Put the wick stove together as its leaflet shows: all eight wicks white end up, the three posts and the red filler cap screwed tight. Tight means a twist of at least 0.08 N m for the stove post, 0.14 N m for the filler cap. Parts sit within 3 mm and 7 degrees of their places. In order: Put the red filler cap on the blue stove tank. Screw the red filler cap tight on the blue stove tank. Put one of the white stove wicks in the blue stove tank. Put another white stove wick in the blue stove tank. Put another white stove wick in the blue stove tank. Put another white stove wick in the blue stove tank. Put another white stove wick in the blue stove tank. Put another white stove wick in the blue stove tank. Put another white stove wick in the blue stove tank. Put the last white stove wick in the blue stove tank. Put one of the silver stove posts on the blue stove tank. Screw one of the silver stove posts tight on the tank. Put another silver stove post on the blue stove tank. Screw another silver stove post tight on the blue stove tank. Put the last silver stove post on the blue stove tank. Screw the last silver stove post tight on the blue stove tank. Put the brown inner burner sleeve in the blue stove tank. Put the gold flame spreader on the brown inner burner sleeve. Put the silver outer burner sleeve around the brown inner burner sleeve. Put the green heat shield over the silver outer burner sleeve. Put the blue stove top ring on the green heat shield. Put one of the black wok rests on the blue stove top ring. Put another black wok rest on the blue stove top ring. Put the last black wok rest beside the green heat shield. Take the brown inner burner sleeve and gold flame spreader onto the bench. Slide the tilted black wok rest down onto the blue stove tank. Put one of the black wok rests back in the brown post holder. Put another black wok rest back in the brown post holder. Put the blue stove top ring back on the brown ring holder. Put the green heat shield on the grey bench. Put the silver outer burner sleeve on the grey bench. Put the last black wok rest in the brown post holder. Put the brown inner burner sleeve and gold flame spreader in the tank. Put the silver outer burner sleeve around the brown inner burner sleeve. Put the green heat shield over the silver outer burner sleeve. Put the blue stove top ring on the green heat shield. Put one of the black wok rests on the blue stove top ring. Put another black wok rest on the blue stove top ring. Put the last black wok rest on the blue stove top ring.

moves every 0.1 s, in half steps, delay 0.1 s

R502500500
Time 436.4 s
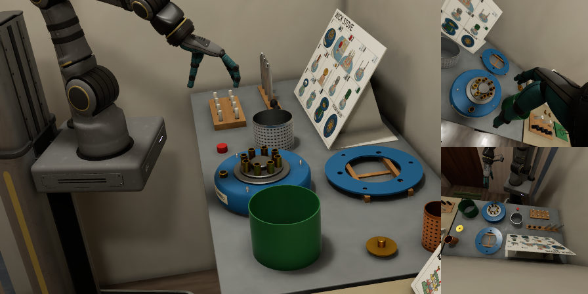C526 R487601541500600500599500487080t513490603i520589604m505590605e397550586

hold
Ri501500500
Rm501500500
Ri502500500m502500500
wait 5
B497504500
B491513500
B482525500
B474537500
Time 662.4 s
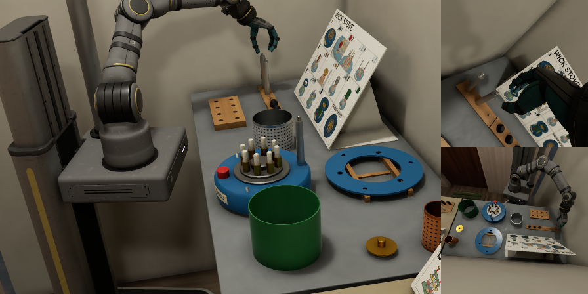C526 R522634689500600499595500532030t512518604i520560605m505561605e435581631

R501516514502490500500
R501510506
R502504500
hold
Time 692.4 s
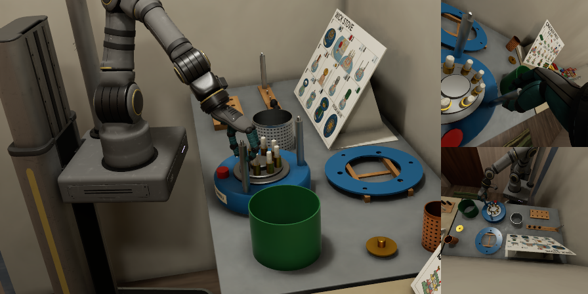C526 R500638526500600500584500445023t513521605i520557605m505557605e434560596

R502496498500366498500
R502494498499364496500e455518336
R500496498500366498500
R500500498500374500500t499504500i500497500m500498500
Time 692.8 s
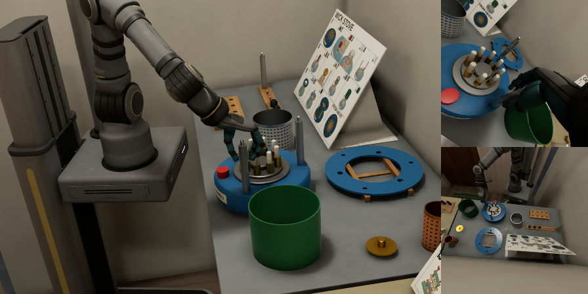C526 R500639526500600500597500523023t513521605i520557605m505557605e428560570

R500502498500412500500t499506500i500495500m500495500
R500500498500454500500t499506500
R500500500t500501499i500495500m500495500
Rt500500499i500495500m500495500
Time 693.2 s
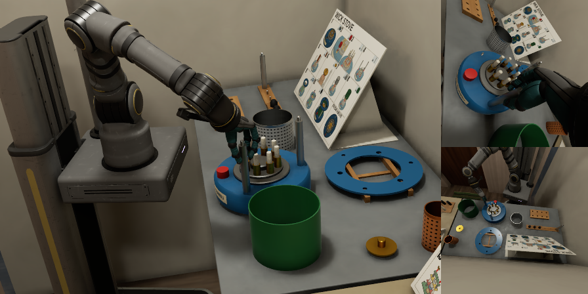C526 R500639525501600500567499574015t513525605i520553605m505553605e426567549

Ri500495500m500495500
Rt500501500i500498500m500499500
Rt501509498i499497499m500498498
R500500500500508500500t502516495i498495497m499495496
R500500500500546500500t502521493i498492497m499492496e499474549
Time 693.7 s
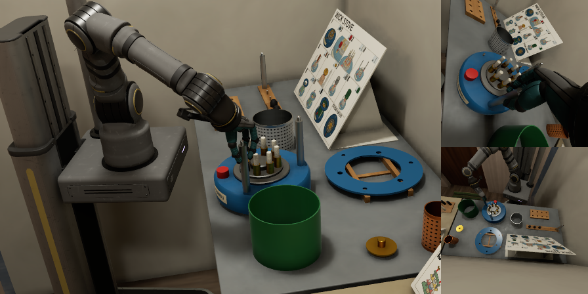C526 R500639525501600500566499575013t513524605i521549606m506550605e426567549

R502498502500590500500t501516495i498493497m499493497
R502498502500622502500t501513496i499494498m500494498
R502498502500632500500
R502500500502634500500t502516495i499493498e556484679
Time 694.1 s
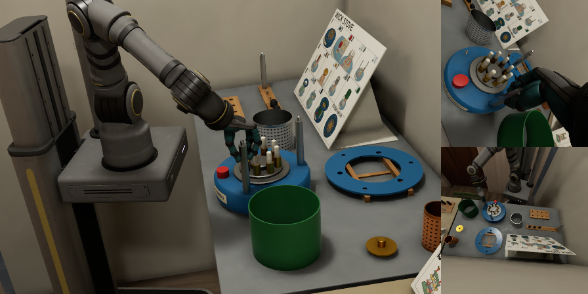C526 R500639525500600500592500540010t512526604i520549605m505550605e426561563

R502500500500634500500t503517494i498492497m500492496
R502498500500634500500t503518494
R502498502500634500500
R502496502500634500500
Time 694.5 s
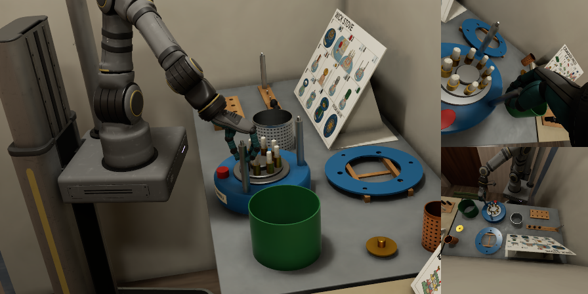C526 R500639525500600500592500461010t511527604i520549605m505550605e437561593

R502498500500634500500
R502500500500634500500
R502500500500634500500
R500500500500634502500
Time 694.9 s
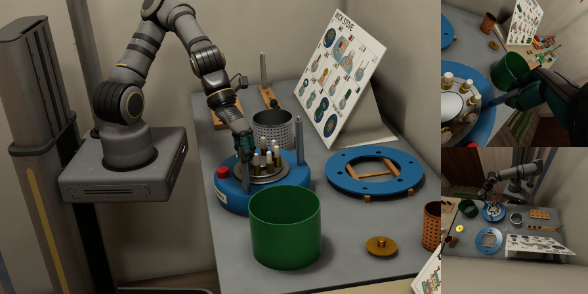C526 R500639525501600501534500406010t511527604i520550605m505551605e458583620

R500500500500636502500
R500500500500636502500e586588440
R500500500500636502500
R500500500502634500500e568542401
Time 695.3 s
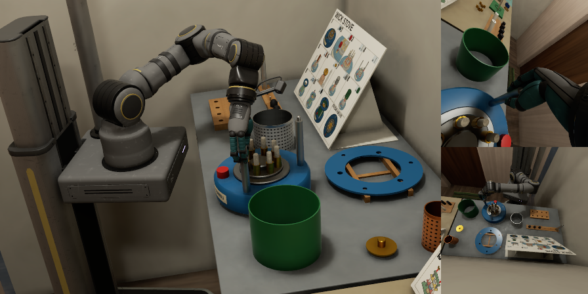C526 R500639525501600500454500411010t512528604i520550605m505551605e475606619

R500500500502626500500
R500500500502588500500e530498425
hold
R500498502500512500500
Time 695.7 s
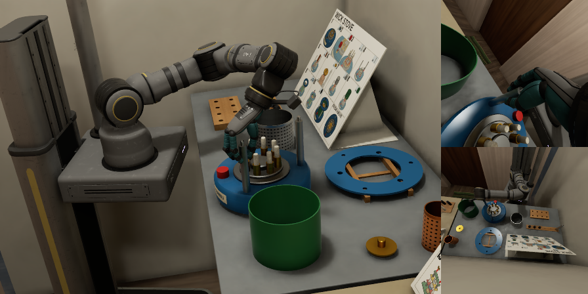C526 R500639525500600500406500466010t512528604i520550605m505551605e486611603

hold
hold
Rt503513496i499492497m499493497
R500500502502490500500t501504499i500497499m500497499
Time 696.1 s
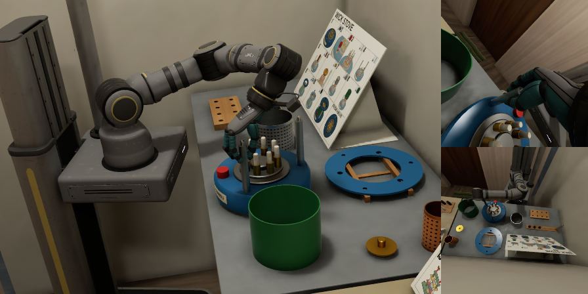C526 R500639525500600500404500472010t512528604i520550605m506551605e486610601

R500500502502452498500t500499500i500501500m500501500
R500500500502408498500t500499500i499501500m500502500e463486581
R500498502500376498500t499498500i499502500m500502500
R500498500498366500500t499498500i499502500m500502500
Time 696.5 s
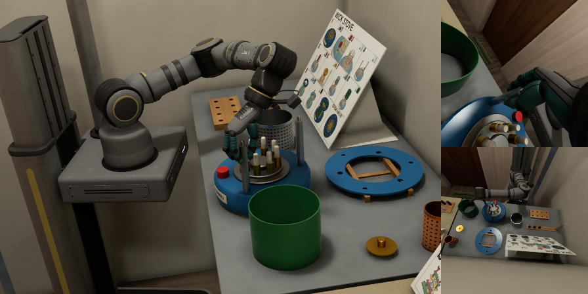C526 R500639525501600501413501450013t513526604i520552606m505552605e483608607

R500498500498364500500t500496500i500504500m500504500e420440583
R500498498498364500500i500504499m500505500
R498498498496364501500
R498498498496366499500i500501500m500501500
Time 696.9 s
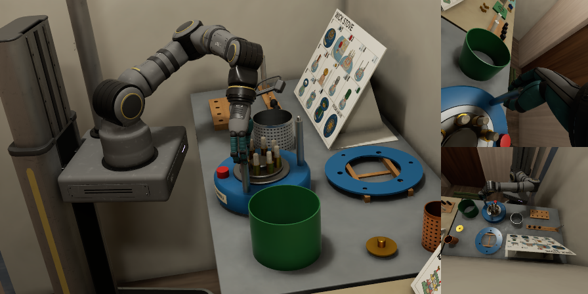C526 R501639526501600502477502403020t512523604i520556605m505556605e471599622

R498498498496366499500
R498500498498366498500
R498502498498368500500
R497506496498368500500
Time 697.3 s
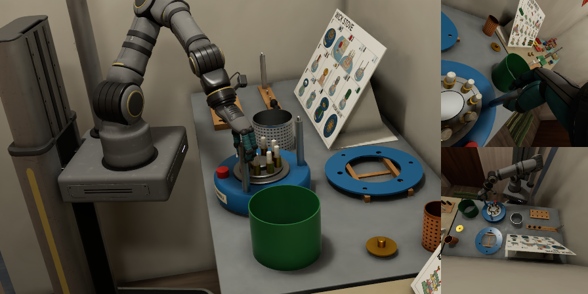C526 R500638526501600500555500417022t512522604i520557605m505558605e448571613

R499508496500368502500e430454342
R502508498500366500500
R502500498500366498500
R502496500500366498500
